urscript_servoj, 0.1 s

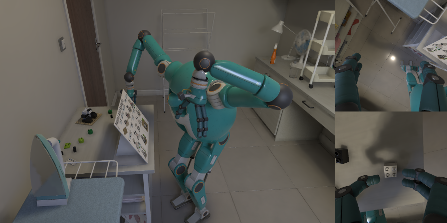R joints 48 126 -83 130 -90 31 -31, 209 -501 789, 0 0 -100, -65 -76 0, 42, tips 0 -30 129, 12 29 131, -12 29 131. L joints 85 114 -28 117 -62 102 -52, 359 379 1152, 22 0 -97, 0 -100 0, 126, tips 0 75 145, 12 -74 147, -12 -74 147. Torso joints 430. Base. Camera 817 946 1618, -47 -73 -49, -84 54 -1
servoj([0.8305, 2.2057, -1.4536, 2.2631, -1.5694, 0.5425, -0.5385]) # right
rq_move(169) # right
set_thumb([0.000, -0.030, 0.129]) # right
set_index([0.012, 0.029, 0.131]) # right
set_middle([-0.012, 0.029, 0.131]) # right
servoj([1.4869, 1.9957, -0.4944, 2.0487, -1.0750, 1.7739, -0.9054]) # left
rq_move(0) # left
set_thumb([0.000, 0.075, 0.145]) # left
set_index([0.012, -0.074, 0.147]) # left
set_middle([-0.012, -0.074, 0.147]) # left
set_torso([0.430])
set_base([0.000, 0.000, 0.0000])

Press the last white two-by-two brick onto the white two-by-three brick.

servoj([0.8049, 2.1485, -1.4641, 2.2423, -1.6529, 0.5165, -0.4649]) # right
set_thumb([0.000, -0.031, 0.129]) # right
set_base([0.000, 0.000, 0.0002])
